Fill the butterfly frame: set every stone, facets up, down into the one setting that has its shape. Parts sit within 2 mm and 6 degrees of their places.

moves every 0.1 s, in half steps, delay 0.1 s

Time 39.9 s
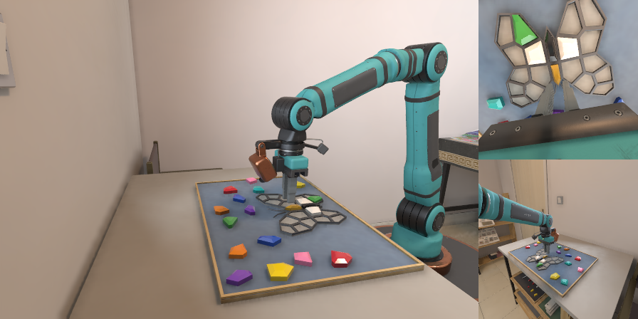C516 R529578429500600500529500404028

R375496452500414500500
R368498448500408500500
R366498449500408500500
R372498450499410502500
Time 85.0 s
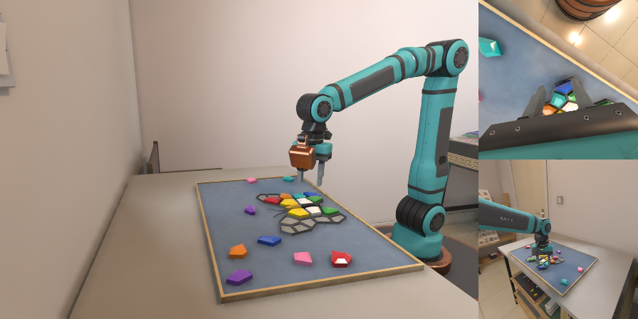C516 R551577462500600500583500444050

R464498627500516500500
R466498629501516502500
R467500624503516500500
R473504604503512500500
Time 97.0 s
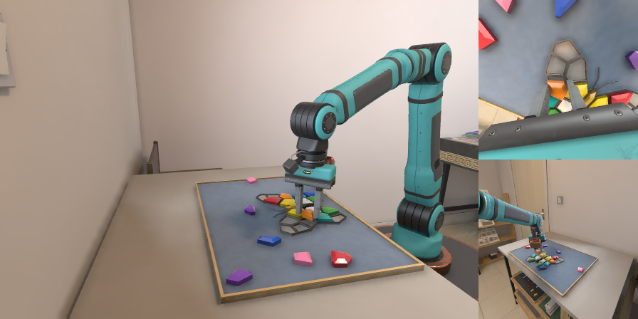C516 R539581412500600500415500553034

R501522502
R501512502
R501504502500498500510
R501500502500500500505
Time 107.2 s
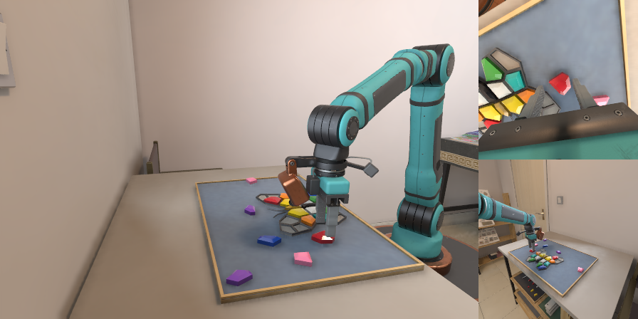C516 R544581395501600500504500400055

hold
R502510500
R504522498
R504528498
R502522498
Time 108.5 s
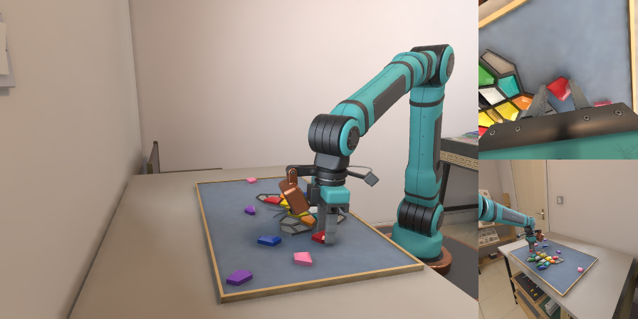C516 R545585394500600500505500400041

R470442543498474500500
R440444583500450500500
R417468614500430500500
R413494621500428500500
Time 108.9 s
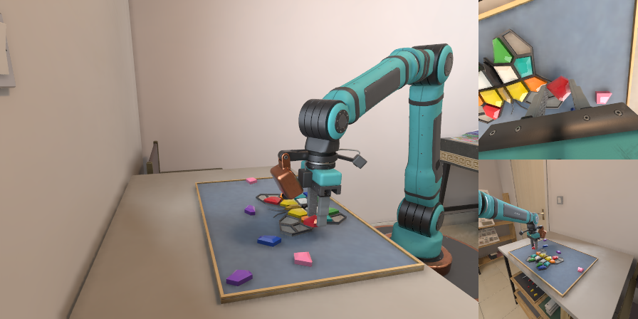C516 R539577402500600500522500402041

R436514588500446500500
R466520547
R493516514
hold
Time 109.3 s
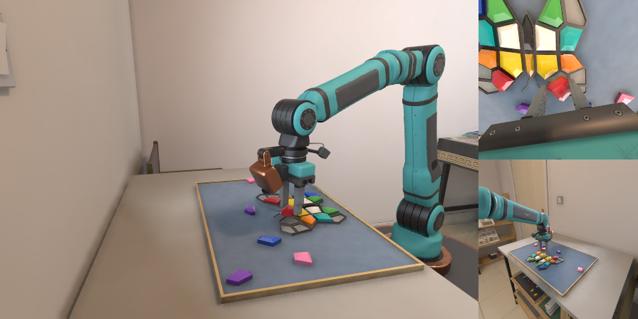C516 R529579415501600500549499413041

hold
R501498503
hold
hold
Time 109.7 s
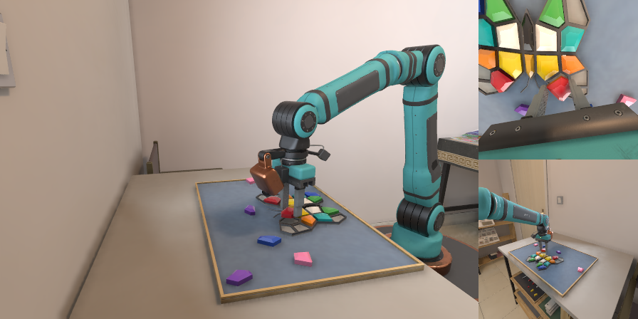C516 R529580416500600500549500413041

R502510501
R502520501
R500526500
R499520502
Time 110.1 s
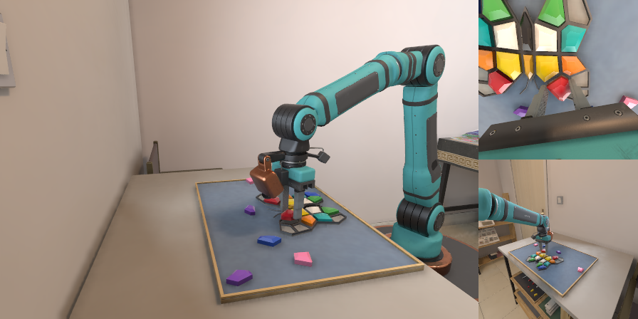C516 R529582416500600500549500413041

R501510503
R501504503500500500510
R502500501500500500505
hold
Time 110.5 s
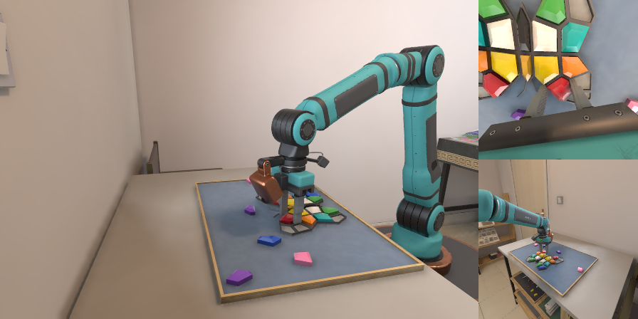C516 R529585416500600500549500413051

hold
R501494503
R501476503
R503456499
R503450486499504502500
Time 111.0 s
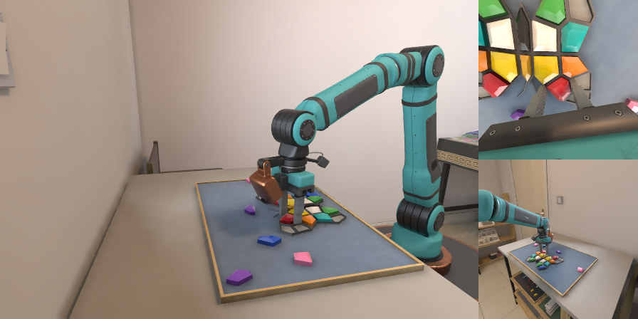C516 R529584416501600500549500413046

R504458463499508502500
R505476429500518500500
R507488397500526500500
R509496375500532500500
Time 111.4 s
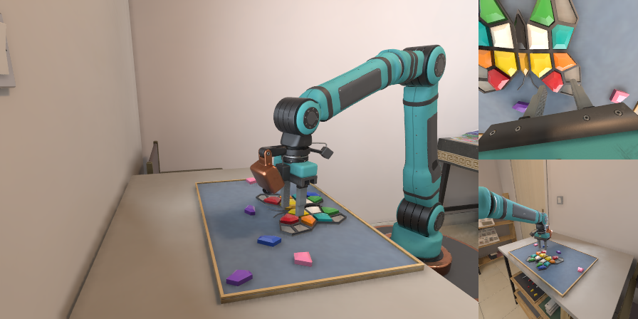C516 R529577411500600500545500411046

R512496367500534500500
R510496366500534500500
R509498372498532499500
R507504394498526499500
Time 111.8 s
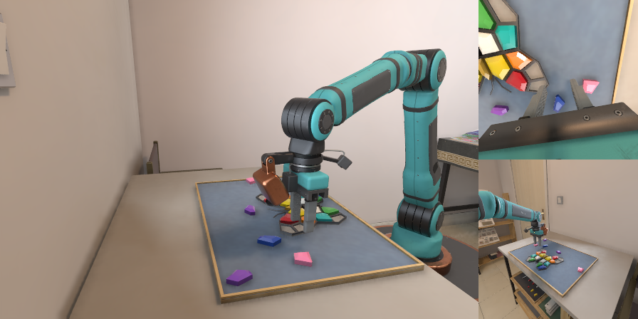C516 R530577389500600501527501404046

R507510426498520500500
R504516460
R503518484
R503512496
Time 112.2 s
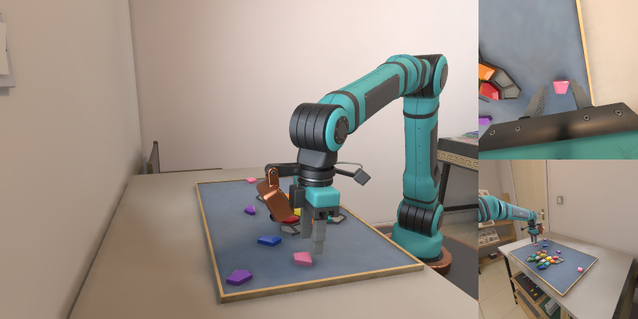C516 R531579374500600500514500401046

hold
hold
hold
R499510504
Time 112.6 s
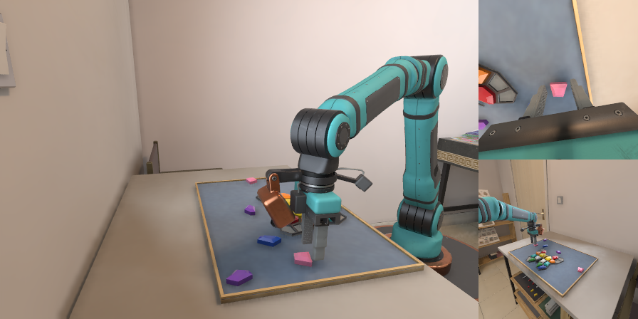C516 R531581373500600500514500401046

R501522504
R501528504
R502522502
hold
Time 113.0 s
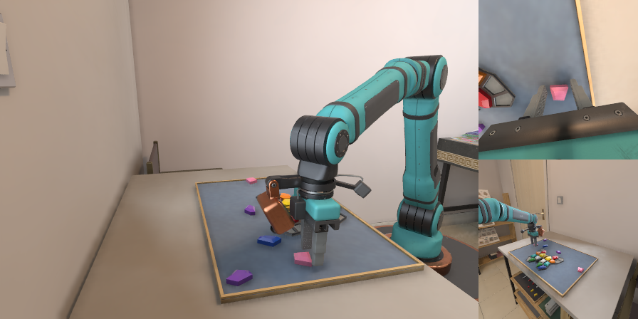C516 R531585373500600500514500401046

R500502502500500500460
R500498502500500500460
R502496502500500500465
hold
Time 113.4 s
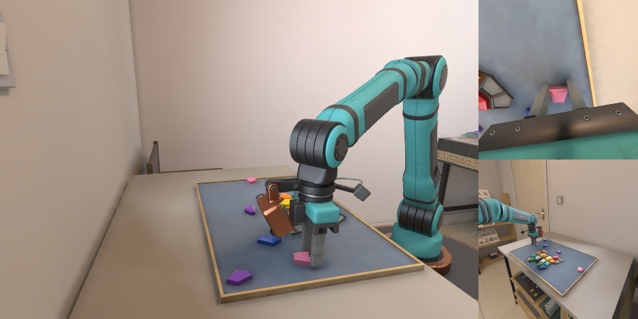C516 R531586373501600500514500401034

R502494502
R502476502
R499456504500498502500
R499442520500490502500
R498444544500478500500
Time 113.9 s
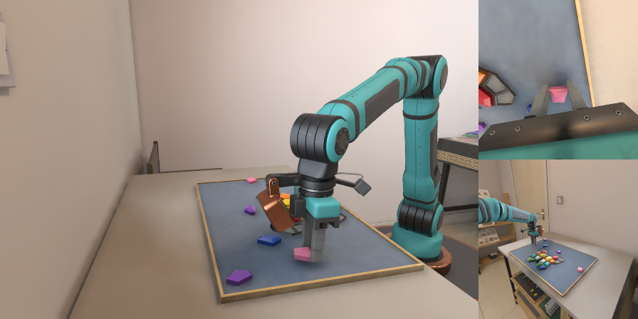C516 R531582373500600500514500401034

R493460584500456500500
R489478620500438500500
R488490644500426500500
R487496653500422500500
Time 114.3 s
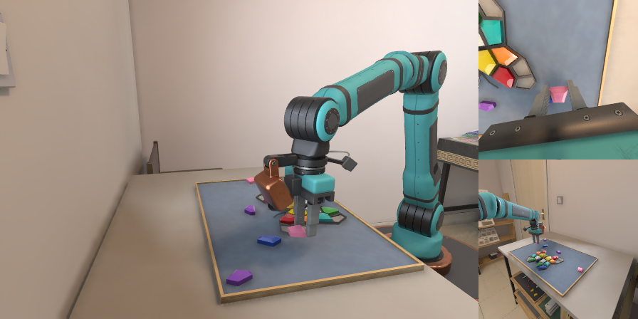C516 R530576387500600500539500408034

R487498652500420500500
R486498653500418500500
R487496653500418500500
R487496652501418501500
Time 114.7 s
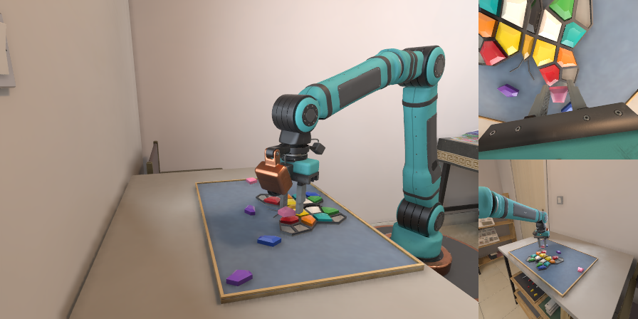C516 R528576413500600499577499436034

R486498652501418502500
R486496653503420501500
R486498653502420499500
R488498647502422499500
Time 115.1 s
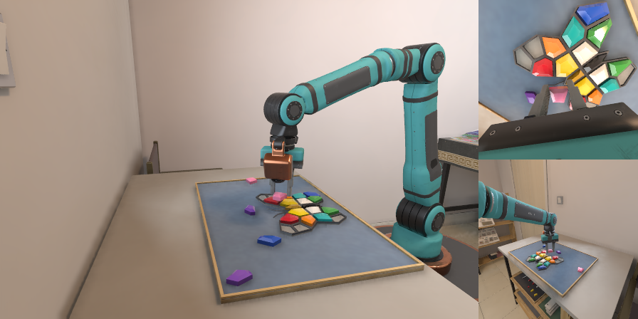C516 R525576438500600500598500478034

R490504621500434500500
R494512588500452500500
R497520550502472500500
R499524522502488500500
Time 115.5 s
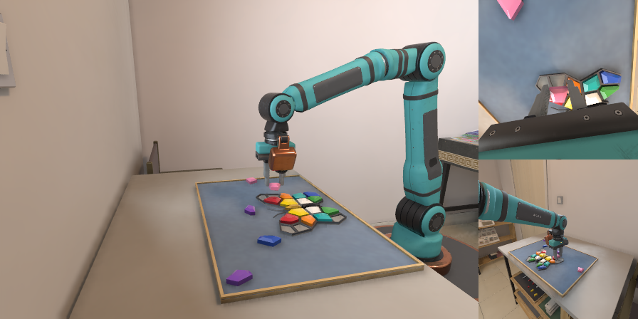C516 R523577458500600499599500514034

R501516506
hold
R502500500
hold
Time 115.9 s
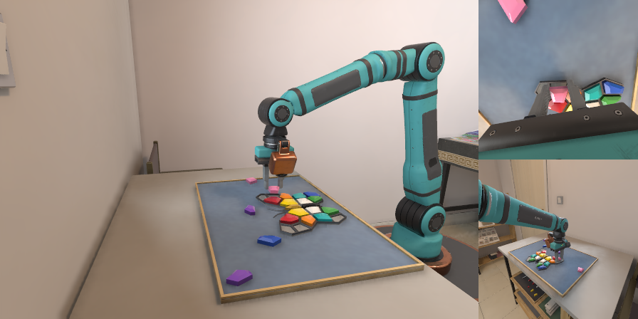C516 R523580459500600500599500517034

hold
hold
hold
R500498498
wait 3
R502510500
